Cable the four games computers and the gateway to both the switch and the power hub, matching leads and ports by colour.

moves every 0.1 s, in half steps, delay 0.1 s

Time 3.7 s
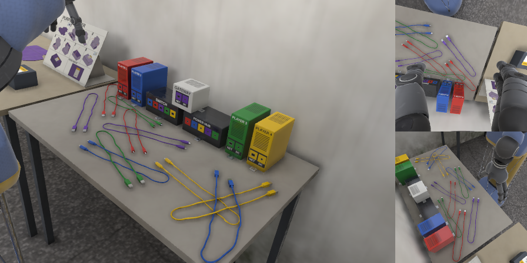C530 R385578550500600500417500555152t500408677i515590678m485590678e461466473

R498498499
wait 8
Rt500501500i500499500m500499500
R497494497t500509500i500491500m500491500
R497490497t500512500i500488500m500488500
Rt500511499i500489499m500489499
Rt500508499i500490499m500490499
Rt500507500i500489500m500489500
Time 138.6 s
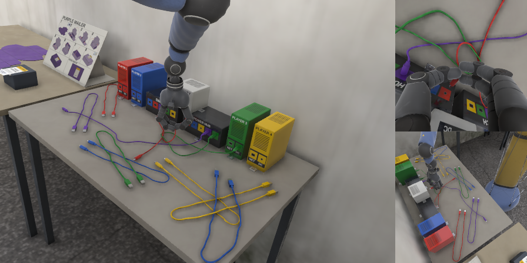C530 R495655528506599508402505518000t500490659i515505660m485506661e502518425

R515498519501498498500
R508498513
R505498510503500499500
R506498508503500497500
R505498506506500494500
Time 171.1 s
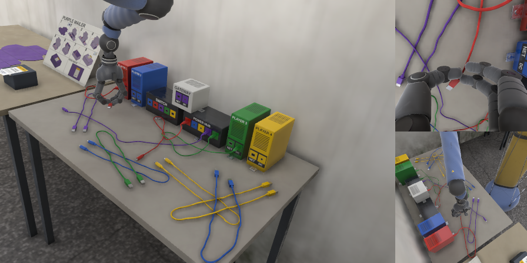C530 R421654568500600500577500564000t500491658i515517659m485508661e471529479

R521478481498438499500e514474496
R524476478497430501500e514476494
R526476479497426501500e515474492
R526476477497424501500
R526476479497426501500
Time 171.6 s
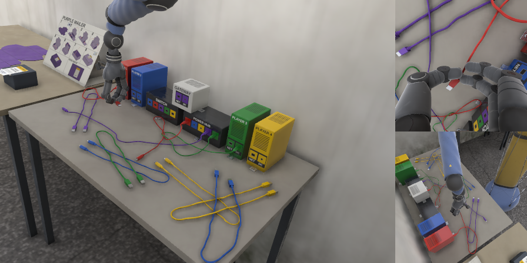C530 R427649563500600499532501595000t500491658i515517659m485508661e475521477

R526478479497426501500
R527482479497426501500
R526486479497424501500e514478490
R529494475497424501500e514478488
R529498475497424501500
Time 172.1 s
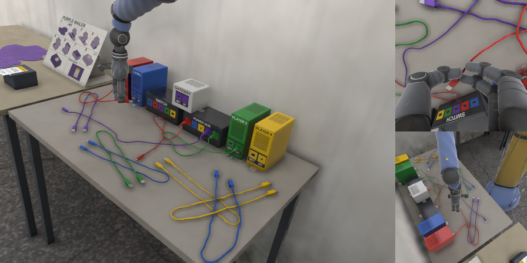C530 R434645558501600497466503594000t500491658i515517659m485508661e480515473

R529504475497426501500
R529506475497426501500
R531506476497426503500
R528506477497426503500e509486490
R528510484497434501500
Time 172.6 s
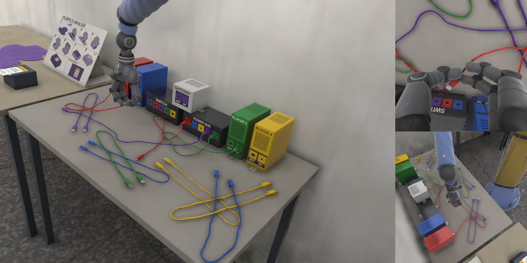C530 R443647552501600496415504552000t500491658i515517659m485508661e484512469

R528514490497444501500
R525520500499462502500
R521520507500476500500
R514516509
R506510506
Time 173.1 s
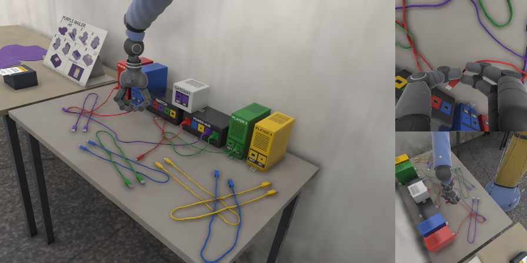C530 R450652551502600495401503511000t500491658i515517659m485508660e484511468

R501504503500500500500
hold
R499496497
hold
hold
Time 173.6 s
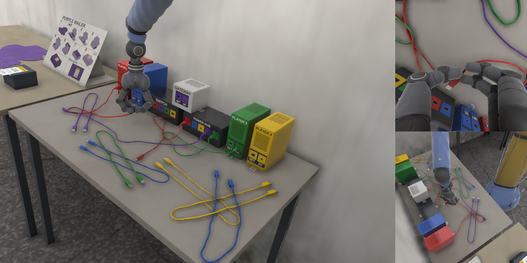C530 R451654552502600494400503509000t500491658i515517659m485508660e483512469

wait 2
R506496506502498501500
R514496515
R527496527504496501500
R534498538504494501500
R535498536504496501500
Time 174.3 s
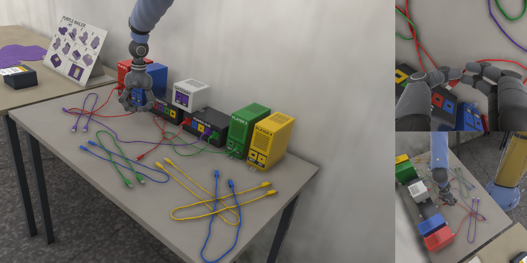C530 R454654555502600496400502508000t500491658i515517659m485508660e483512470

R526498531504498501500
R517498520504498501500
R508498513
R506498508502500501500
R504500508504500501500
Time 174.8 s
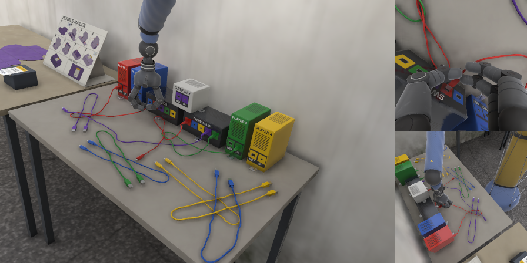C530 R461654563500600498400500505000t500491658i515517659m485508660e481513472

R503500505507500498500
R503496503508500494500
R503494503508500494500t500502499
R505496504508500496500m500496498
hold
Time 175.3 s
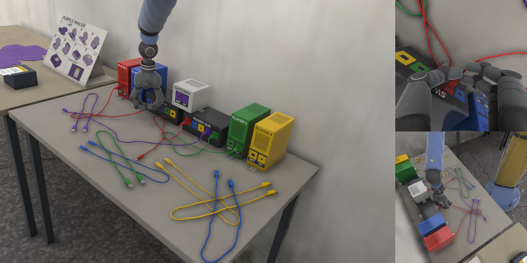C530 R462655564502600503400502505000t500491658i515517659m485509661e482513471

hold
hold
hold
R502494501504502495500
R502494501509502490500e504494495
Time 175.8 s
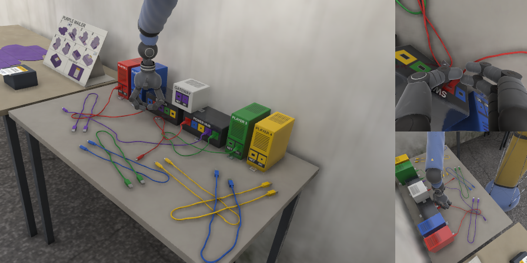C530 R462655565503600505400503505000t500492658i515517660m485509661e483513470

R504496501517500486500
R503496503519500485500
R505496506519500485500
R506494508514500488500
R509494511509500492500
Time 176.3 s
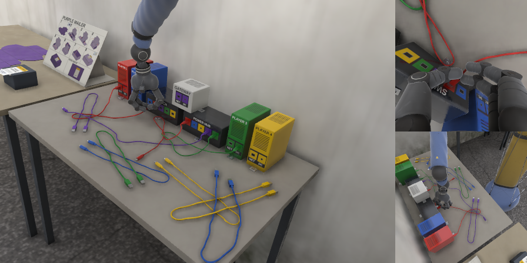C530 R463655565514598517401513506000t500492658i515518660m485509661e486512466

R512494514506502495500
R515494517
R517496518
R515494517
R515494517t500501499i500497498m500492497
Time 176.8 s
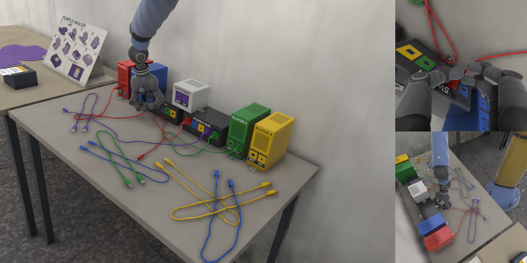C530 R464655567517596520402516506000t500493657i515519660m485511661e486512465

hold
hold
Rt500501499i500495498m500489497
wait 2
R505494510t500500499m500490496
R499496502t500493501i500499499m500497498
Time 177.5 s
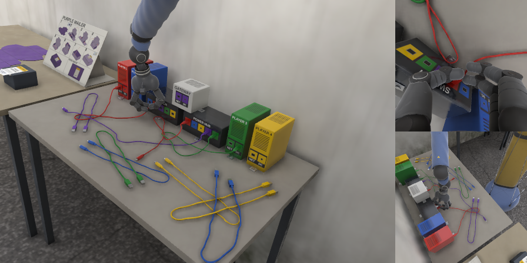C530 R465655567517596521402517506000t500495656i515518660m485513661e486512465

R498496499t500485502i500502500m500506499
R499496497t500484503i500504501m500509500
R497494497t500485503m500511501
Rt500488502i500503501m500506500
R497494495i500503501m500502500
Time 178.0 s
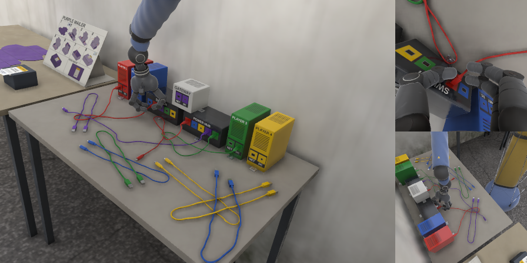C530 R464655567518596521402517507020t500478659i515520659m485521661e486512465

R495496494t500494501i500503501
Ri500503501
Rt500501500
Rt500504499
Rt500505499
hold
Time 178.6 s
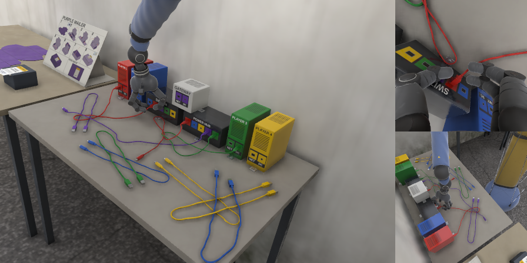C530 R464655566518596521402517507026t500473659i515522660m485522660e486512464

hold
R497492497i500501501
R495484494499500502500
R488472486497500503500
R481462475494498505500
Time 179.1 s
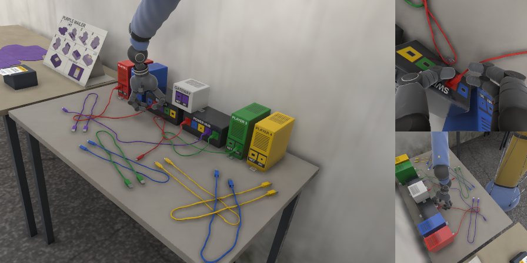C530 R463654566517596521402516507023t500477659i515523660m485522660e487511464

R476454463490490505500i500499500
R474454450486480506500
R481462442484464503500i500499499e514476483
R490472438485450500500e515476479
R499482437486438498500e517482474
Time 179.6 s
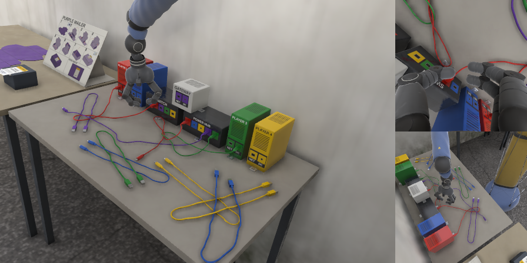C530 R458645556511598514401512492023t500477659i515522661m485522660e491506459

R505486437487430496500e518486468
R510490436489426496500e520486464
R508488440490428497500e520482462
R508492440490428497500
R509494438490426497500
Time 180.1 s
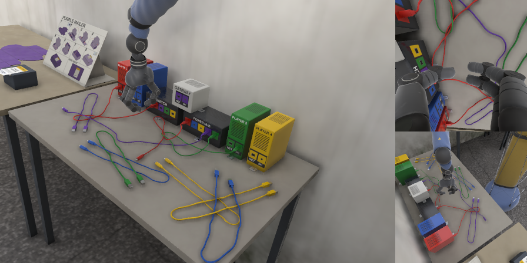C530 R459642540508599509425512435023t500477659i515522660m485522660e496500449

R509496438490426497500
R507494437492426498500
R506496439492426498500
R509496438492426498500
R509498438492424498500
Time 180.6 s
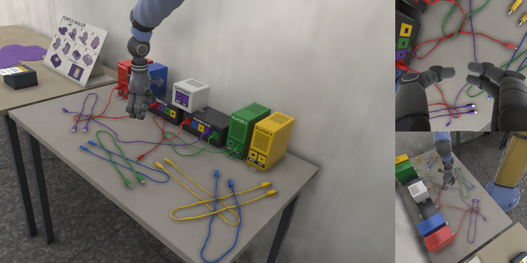C530 R462641524505600506481507402023t500477658i515522660m485522660e501498438

R509498438494426500500e512490462
R506498439494426500500e512488462
R508500440494426500500
R509504438494426500500
R508508440495426503500
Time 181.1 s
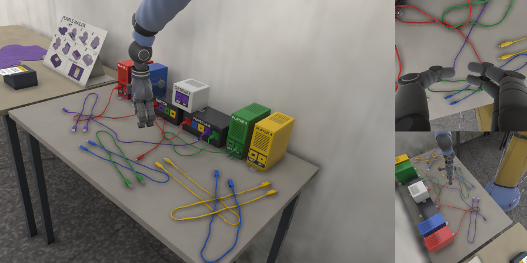C530 R464642509504600503547501412023t500477659i515522660m485522660e505495426

R508510440495426503500
R508510440495426503500
R507508445497432501500
R504508455497444501500
R503504465497458501500
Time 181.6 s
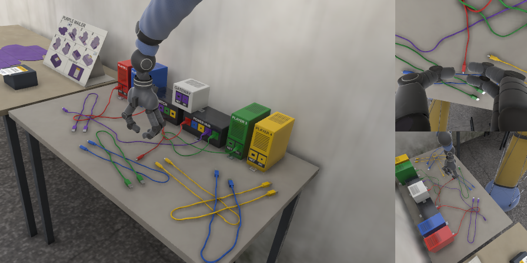C530 R467645494501600501591499458023t500477659i515522660m485522660e507494416

R502502480499474502500
R501498490500488500500
R499498496500496500500
hold
hold
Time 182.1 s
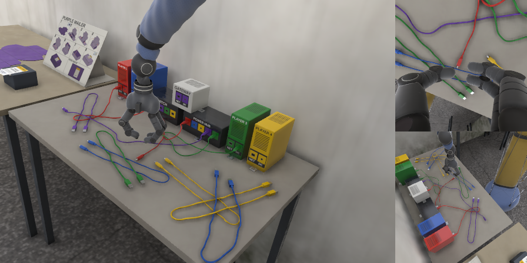C530 R467646489501600500598499479023t500477659i515522660m485522660e508494412

hold
R497504501
R501516504
R501534511
R501546517
R503552518500502500500e488518551
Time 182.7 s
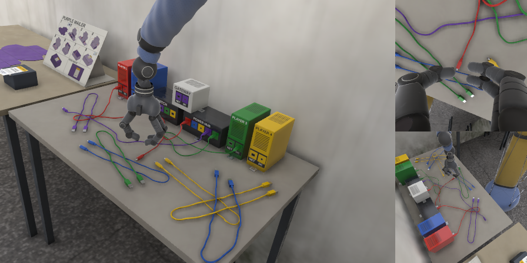C530 R468650490500600500598500479023t500477658i515522660m485522660e507495416

R502550513e490512545
R500544508
R497536501
R499528497
R499520497
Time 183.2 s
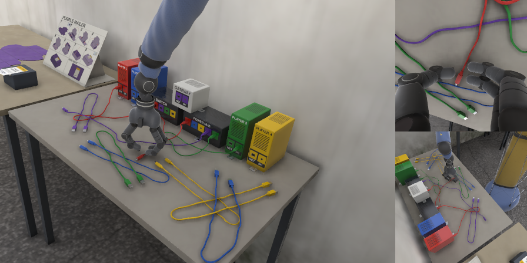C530 R468663494500600499598500478023t500477659i515522660m485522660e504499426

R499512497
R499506497
hold
Ri500500501
hold
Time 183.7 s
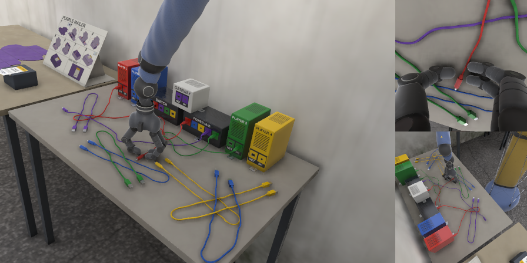C530 R469666494500600500598500478022t500477658i515522659m485522660e504500428

hold
R499500497t500504501i500496501m500495501
hold
R499498497t500504500i500495500m500495500
Rt500503500i500495500m500495500
Rt500503500i500495500m500495500
Rt500503500i500495500m500495500
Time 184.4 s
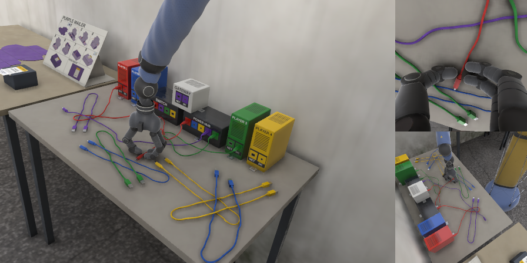C530 R469666494500600500598500478013t500481658i515517660m485516660e504500428

Rt500504500i500495500m500495500
Rt500504500i500495500m500495500
Rt500504500i500496500m500495500
Rt500504500i500496500m500495500
Rt500499500i500495500m500501500
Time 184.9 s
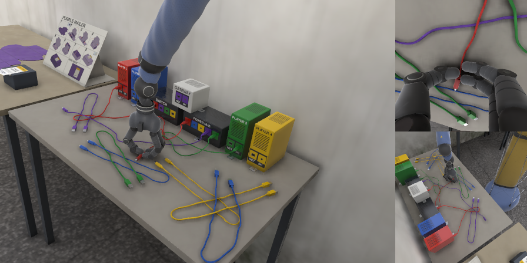C530 R469666494500600500598500478001t500486658i515510660m485509660e504500428

Rt500498500
R499496497i500495500
R499490497t500503499i500499499m500497499
R499484497t500509496i500495497m500492497
R497476497t500514492i500492494m500488494
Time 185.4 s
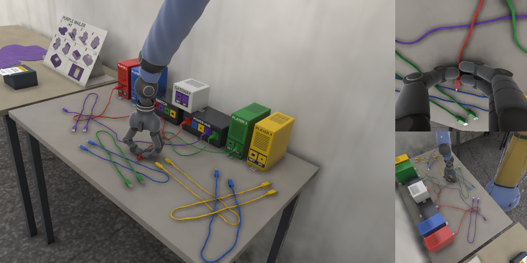C530 R469666494500600500598500478000t500485659i515505660m485510660e504500427

R497468497t500510494i500493496m500492496
R498462499t500506497i500496498m500495498
R498462499t500503498i500498499m500497499
R498462499t500502500i500499500m500498500
R499470497t500502499
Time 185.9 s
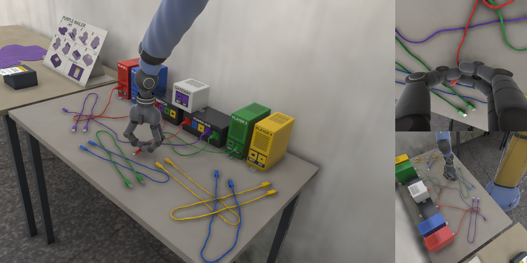C530 R469658494500600500598500478000t500489658i515505659m485506660e505497423

R498476499
Ri500498499
hold
hold
R492492504500508500500
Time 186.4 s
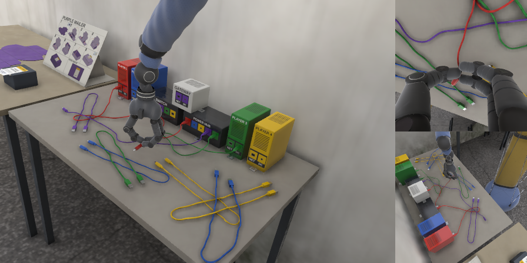C530 R469654494500600500598500478000t500488658i515505660m485507660e506496420

R488486513502518501500
R476478528503532499500
R468472540503546497500
R458466554503560497500
R453464563505570497500e485500556
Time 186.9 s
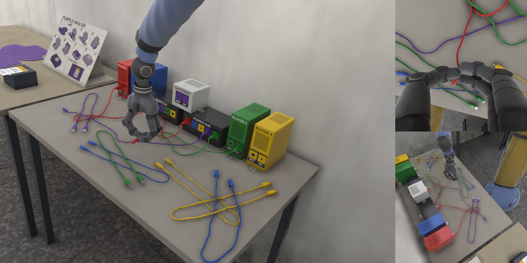C530 R465651499501600501591500458000t500488658i515505659m485507660e505497423

R452470567505574497500
R449476568505574497500
R447486567504574499500
R446492571506574500500
R448496572509574499500
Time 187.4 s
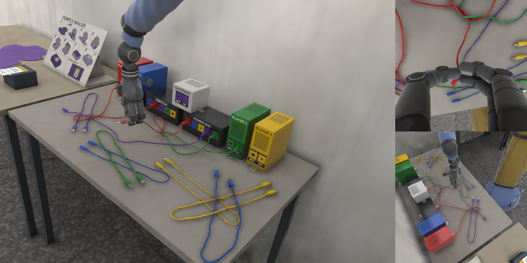C530 R453644517504600504546502411000t500488658i515505659m485507660e501498439

R446496571509574499500
R447496569508572500500e462516574
R446496571508574502500
R448498572510574501500
R446498571510574501500
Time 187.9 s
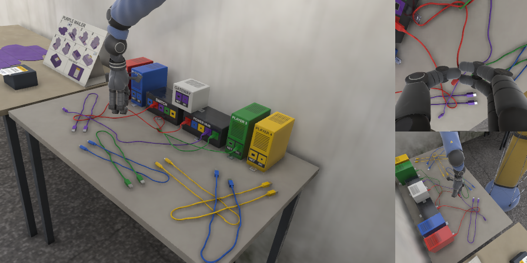C530 R440644536507600507482508402000t500488658i515505659m485507660e492502458

R446496571510572503500
R446496571510574503500e452524565
R447496569511574504500e451522562
R444496572511572504500e450524560
R446500571511572504500e449528557
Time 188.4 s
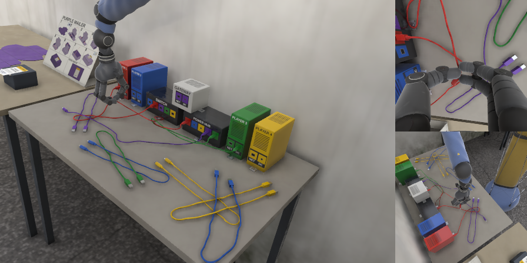C530 R426644556510599510425514435000t500488658i515505659m485507660e480508474

R447504569511572504500e448532553
R449510570513574504500e444536552
R449512570513572506500e443536549
R457520564513564506500t500503499e444538543
R469522557511552504500
